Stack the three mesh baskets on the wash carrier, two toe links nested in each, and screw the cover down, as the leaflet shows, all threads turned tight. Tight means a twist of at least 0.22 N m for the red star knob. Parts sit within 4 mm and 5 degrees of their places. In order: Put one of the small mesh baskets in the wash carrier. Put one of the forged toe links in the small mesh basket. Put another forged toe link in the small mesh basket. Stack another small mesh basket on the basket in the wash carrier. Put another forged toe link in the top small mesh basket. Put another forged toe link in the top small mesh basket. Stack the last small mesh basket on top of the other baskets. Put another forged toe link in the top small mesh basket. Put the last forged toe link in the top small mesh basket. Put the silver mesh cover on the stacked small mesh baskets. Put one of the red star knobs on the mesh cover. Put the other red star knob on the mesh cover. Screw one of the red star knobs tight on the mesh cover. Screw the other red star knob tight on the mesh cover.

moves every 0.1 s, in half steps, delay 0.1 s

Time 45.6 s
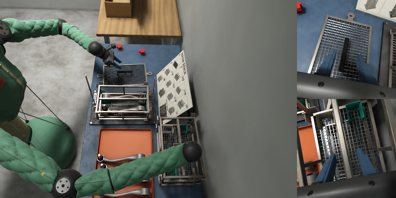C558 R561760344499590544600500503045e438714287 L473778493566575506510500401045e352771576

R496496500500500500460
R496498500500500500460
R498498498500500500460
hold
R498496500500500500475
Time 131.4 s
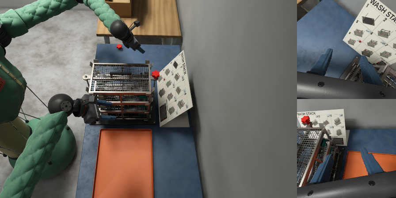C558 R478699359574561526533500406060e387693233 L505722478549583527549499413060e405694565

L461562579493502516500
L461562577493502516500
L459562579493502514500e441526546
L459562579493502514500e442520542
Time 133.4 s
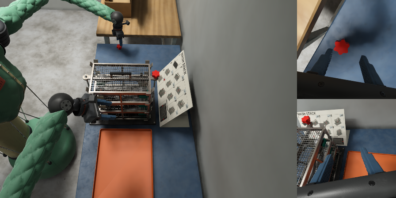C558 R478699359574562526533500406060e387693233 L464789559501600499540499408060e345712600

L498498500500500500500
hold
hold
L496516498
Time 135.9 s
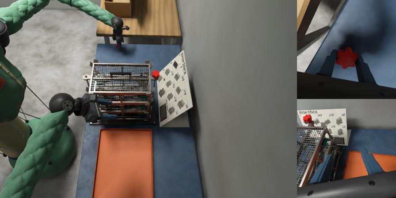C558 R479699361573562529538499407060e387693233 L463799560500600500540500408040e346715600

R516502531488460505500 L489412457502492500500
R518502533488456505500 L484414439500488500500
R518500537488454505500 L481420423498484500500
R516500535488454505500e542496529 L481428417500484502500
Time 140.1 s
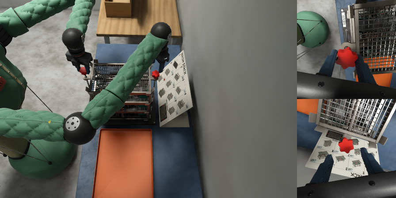C558 R527704426501600501447500585060e450674328 L434714423500600500596500470040e418674546

hold
R498520498 L496506498498500500500
R498544498 L498514498
R498554498 L500518498
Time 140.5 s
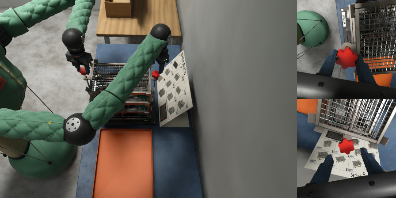C558 R527707426501600501447500585060e450675327 L434715423500600500596500470040e418675546

R498550498 L500516498
R498544498 L498516498
R498534498 L496514498
R496516498 L496506498
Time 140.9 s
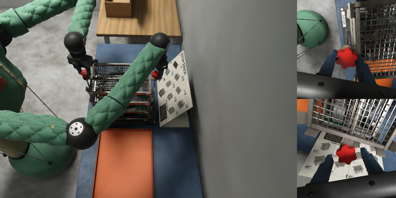C558 R527719426501600501447500585060e451682326 L434720424500600500596500470040e419678547

R496504498
hold
R498498498500500502460
R498498498500500502460
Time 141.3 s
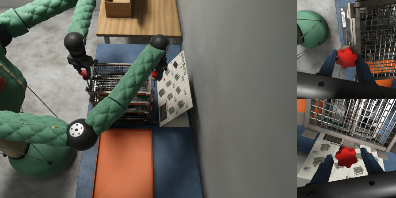C558 R527720426500600501447500585060e451683325 L434720424500600500596500470040e419678547

R498496498500500500460
hold
hold
R498496498500500500460
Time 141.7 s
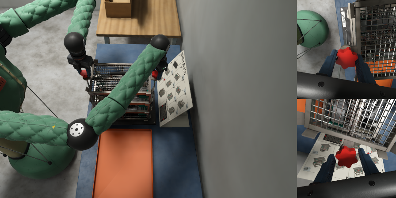C558 R527720426500600501447499585041e451683326 L434720424500600500596500470040e419678547

R498496496500502500490
R498496498500502500490
R498496498500500500490
L496502498
hold
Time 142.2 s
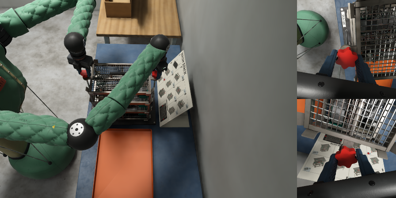C558 R527720427500600501447499585040e451683326 L434720424500600500596500470040e419678547

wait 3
R498496496500544500500 L496502496500546500500
R498496496500590500500 L496502496500592500500
R498496496500606500500 L496502496500610498500
R498496498500606500500 L496502498500610498500
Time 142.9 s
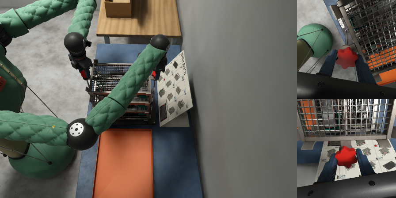C558 R527720426500600500486500599040e451682326 L434720424500600500575500434040e419680547

R498496498500608500500e503498516 L496502498500612498500e504536500
R498496498500608500500 L496502496500612498500
R498496498500606502500 L496502496500610498500
R498496498502608502500 L498502496500614498500
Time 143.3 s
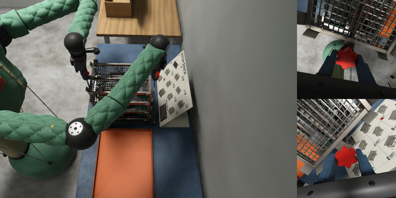C558 R527720426500600500562500578040e451681325 L434720424500600500502500400040e421686546

R498496498502606500500 L498502496500612498500e504530500
R498496498502608500500 L496502496498610498500
R498496500502608502500 L496502496500612498500
R498496500502608502500 L496500496500612498500
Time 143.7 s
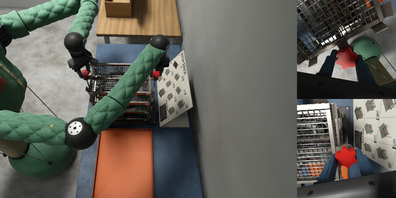C558 R527720426500600500600500500040e451680325 L434720424500600500421500438040e422692545

R500496500502608500500e503498516 L496500496500612500500
R500496500502606500500 L496500496500610500500
R500496500502606500500 L496500496500612498500
R500496500502606500500 L496500496500612498500
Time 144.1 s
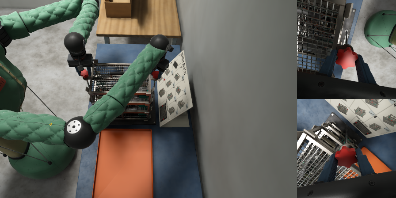C558 R527720426500600500576500435040e450678325 L434720424500600500400500506040e423696544

R500496500502606500500 L496500496500612498500e502530498
R500496498502606500500 L496500496500610498500
R500496498502608500500 L496500496500612498500
R500496498502608500500 L496500496500612498500
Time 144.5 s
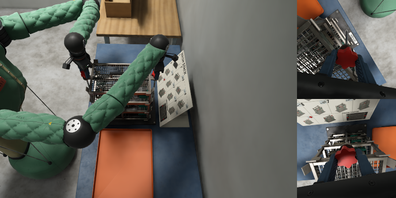C558 R527720426500600500496500400040e450676325 L434720424500600500445500584040e424701542

R500496498502608500500 L496500496500612498500
R500496498502606500500e503496516 L496500496498610498500e500524498
R500496498502606500500 L496500496498610498500
R500496498502602500500 L496500496500606498500e498504502
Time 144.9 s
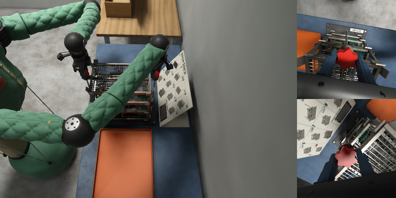C558 R527720427500600500433500426040e450674325 L434720424500600500513500599040e424704541

R500496498502604500500 L496500496500608500500e495486512
R500496496502602500500 L496500496500608500500
R500496496502604500500 L496500498500610498500
R500494496502604500500 L496500498500608498500e500528500
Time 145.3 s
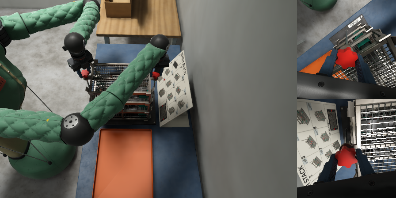C558 R527720427500600500400500493040e449672326 L434720424500600500580500560040e424702542

R500494496502572500500 L496500498500574500500
R500494496502528500500 L496500498500530500500
hold
hold
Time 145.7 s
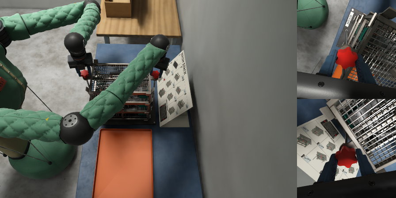C558 R527720427500600500406500535040e449670326 L434720423500600500598500521040e424705541

R498494496502498500514 L496500498500500500514e496498506
R498494496502492500500 L496500496500494500500e493474514
R498494496502462500500 L496500498500464500500e491464517
R498498498500430498500 L496500498500430500500
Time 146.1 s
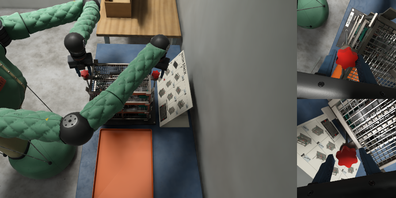C558 R527719426500600501404500529054e449670325 L434720423500600500597500526053e424701542

R498500498500410498500e507520518 L498498498500410500500e495486508
R498496500500400500500 L500494498498400500500
R498496500500394500500 L498496498498394500500
R498498500500392498500 L498496498500394500500e496488506
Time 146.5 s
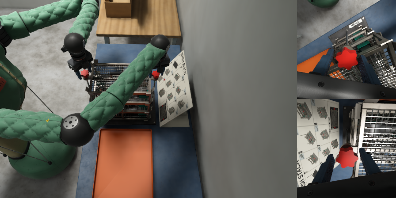C558 R527720426500600501408500462054e449672325 L434720423500600499558501582054e423695544

R498498498500392498500 L498496498500392500500
R496496496500392500500 L498496498500390502500
R496496498500394500500 L496498498498394502500e494486506
R498498498500392498500 L498498498500392500500
